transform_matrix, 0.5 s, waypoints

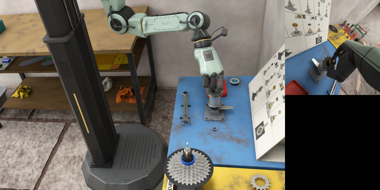R 539 -261 951, 1 -4 -100, 26 -97 4, 9, tips 23 36 128, 24 76 130, 8 52 77, -13 50 69. Base. Camera 491 -1178 1679, -20 76 -62, 98 14 -14
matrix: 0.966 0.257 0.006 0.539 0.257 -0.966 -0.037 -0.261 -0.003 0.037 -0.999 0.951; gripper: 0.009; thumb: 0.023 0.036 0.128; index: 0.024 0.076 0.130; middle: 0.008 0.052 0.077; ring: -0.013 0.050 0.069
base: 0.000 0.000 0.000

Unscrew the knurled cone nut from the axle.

matrix: 0.657 0.754 0.026 0.541 0.754 -0.656 -0.028 -0.263 -0.004 0.038 -0.999 0.951; gripper: 0.000; thumb: 0.023 0.045 0.124; index: 0.026 0.066 0.125; middle: 0.008 0.054 0.076; ring: -0.013 0.052 0.068
